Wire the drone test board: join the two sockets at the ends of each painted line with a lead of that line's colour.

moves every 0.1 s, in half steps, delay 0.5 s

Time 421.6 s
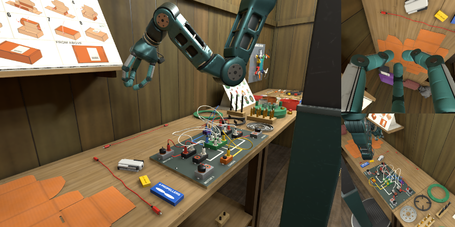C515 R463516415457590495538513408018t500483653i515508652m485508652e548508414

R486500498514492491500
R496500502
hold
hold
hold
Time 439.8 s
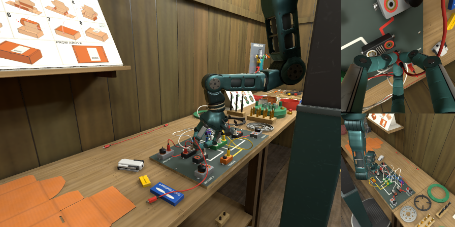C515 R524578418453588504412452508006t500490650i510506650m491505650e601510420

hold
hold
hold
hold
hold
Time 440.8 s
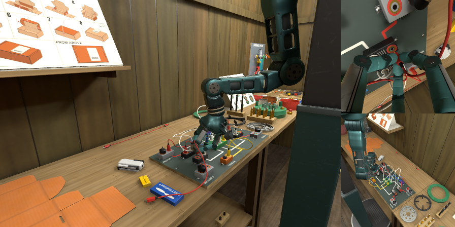C515 R524581418453588504412453508005t500490649i510506650m491505650e600510420

R500508500
R500508500
R500508500
hold
hold
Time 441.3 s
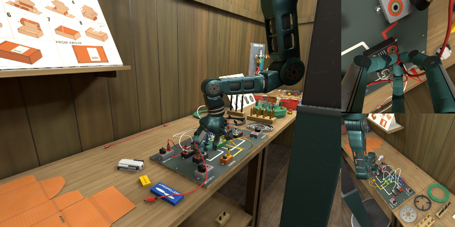C515 R524581418454589504412454508005t500490649i510506650m491505650e600510420

R500502500
hold
hold
hold
hold
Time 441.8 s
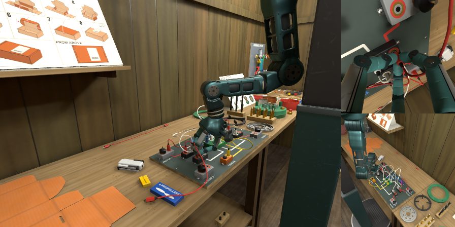C515 R524583418454589504412454508005t500490649i510506650m491505650e599510420

R500506500
R497510500
R497512500
R499514501
R497518500
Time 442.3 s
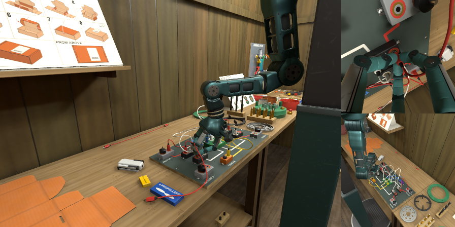C515 R524583418454589504412454508005t500490649i510506650m491505650e599510420

R496518502
R494518500
R493522502
R492522500
Rt500524484m535480468
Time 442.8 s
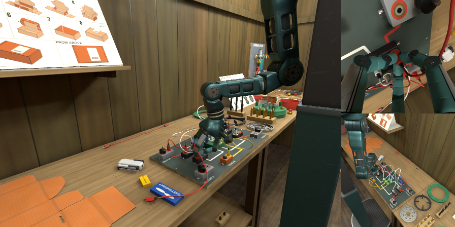C515 R524584418454589504412454508005t500490649i510506650m491505650e599510420

hold
hold
R496510502
R499504501
R500500500
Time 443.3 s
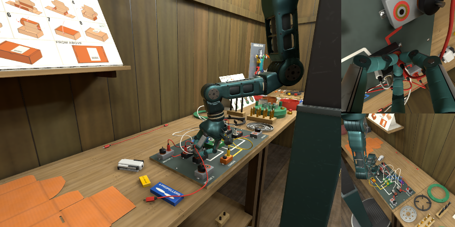C515 R524586418454589504412454509005t500491648i510506650m490505650e598511420

R500498500i465480468
Rt500517490i472484478m527484478
Rt500503499i490494494m509495494
Rt500492503i504502501m495503501
Rt500491504i506504502m493504502
Rt500491504i506504502m493504502
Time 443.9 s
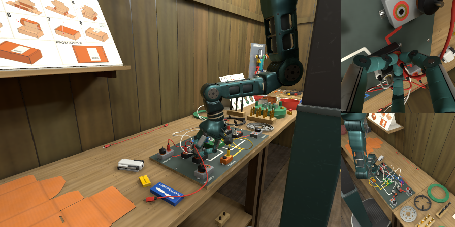C515 R524585418454589504411454508005t500491648i510506650m490506650e599511420

Rt500492503i504502501
Rt500492503i501501500m499501500
R501502501t500491503
R501498501
R501494501t500491504
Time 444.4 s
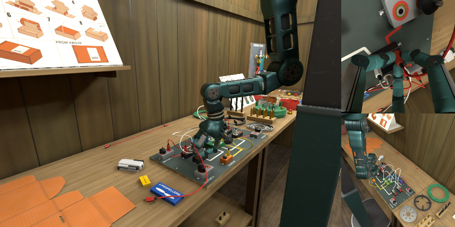C515 R524585418454589504412454508015t500486651i515508652m486508652e599510420

R503490500t500492503
R503488500
hold
R500496500t500503499
Rt500505498
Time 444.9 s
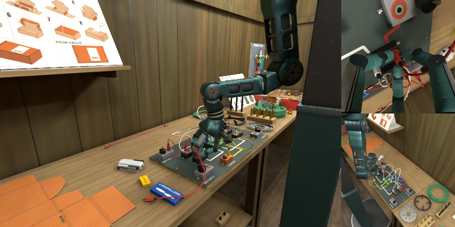C515 R524584418454589504412454508021t500482652i517510653m483510652e599510420

Rt500505498
Rt500503499
hold
R500492500t500499500i501501500m499501500
R500472500
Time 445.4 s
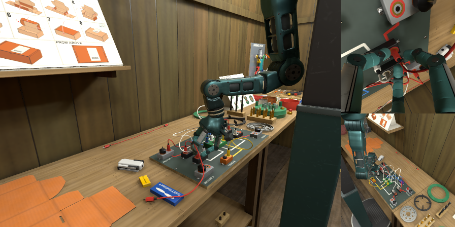C515 R524582418454589504412454508025t500477654i517510653m483510652e600510420

R500452500
R500438500
R496426499499500504500t500498500i502501500m498501500
R487412499498500514500
R477404498498504523500
R469408496495512526500
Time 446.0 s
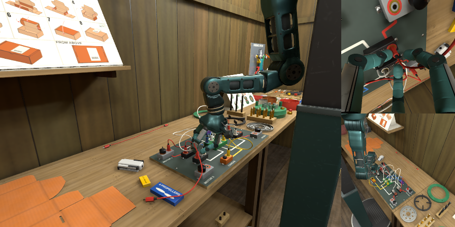C515 R524578418454589504412454508024t500480652i517510653m483510652e600510420

R470430494492514523500
R481464496
hold
hold
hold
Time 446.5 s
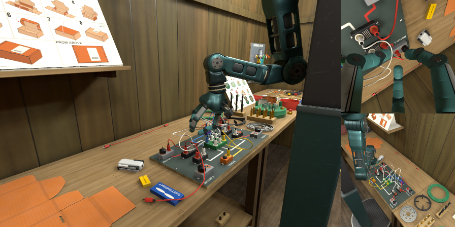C515 R521557418445583503417445511028t500478652i519511653m481511652e603509420

R498492496493512502500t500502500i498499500m501499500
R498486487485522505500t500505500i496497500m504498500
R500492467473534502500
R501506449465538497500t500502499i497498499m503498499
R485516437457540496500t500509496i488493494m511494495
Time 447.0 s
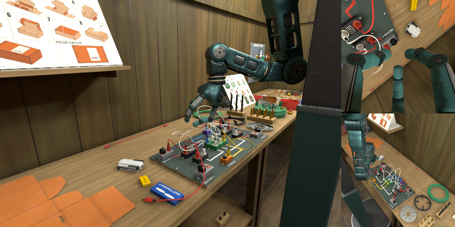C515 R517550417439579504422439517028t500477652i519511653m481511652e603509420

R466518433456540498500t500502499i497498499m502499499
R452522431456542492500t500505498i494496497m506497497
R448524430455540483500t500496502i506503503m496502503
R446522431456538473500m496502503
R449522434461536469500t500496502
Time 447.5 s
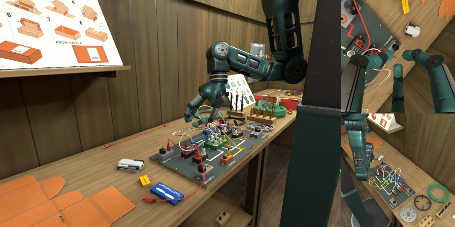C515 R517549409440580503430446547018t500482652i515508652m485509652e604509421

R451520438463536466500
R454520441465536462500
R455518445467534459500
R458518448470532456500
R460516449473532456500
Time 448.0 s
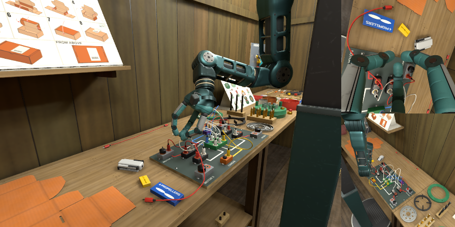C515 R505555392451587492450479584016t500484652i514508652m486508652e591512421

R461516453476530456500
R469512463481524461500
R478510474486518471500
R489504485492510485500
R497502494498504496500
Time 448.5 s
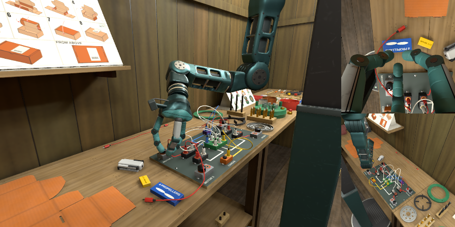C515 R495560376480595477478518596018t500483652i515509652m485508653e570513418

hold
hold
R500496500503492511500
R500494500507486522500
R503492497511478535500
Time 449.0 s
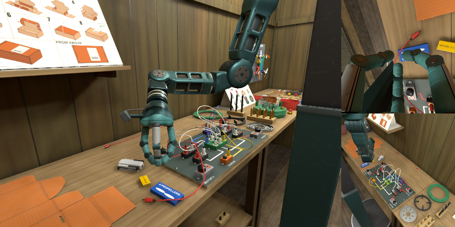C515 R489563369500594467501533594018t500483652i515509652m485508653e555510415

R504490498514470543500
R506490497518466549500
R504492498519466547500
R503494497522464547500
R503494497522462544500
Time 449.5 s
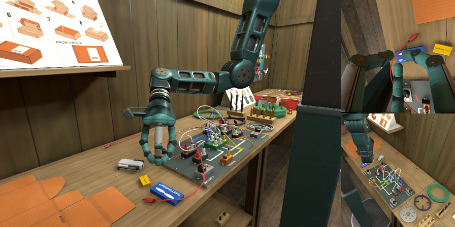C515 R489562369492595470492529595018t500483652i515509652m485508653e556511415

R503496497522462544500
R504496498523462543500
R504498498524460541500
R501496499524460539500
R501498499526460537500
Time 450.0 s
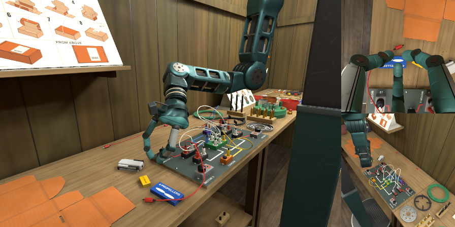C515 R489560368460589478456502590018t500483652i515509652m485508653e566513416

R501498499526458537500
R503500497527458536500
R503500500528458534500
R503500500530456533500
R501498499530456533500
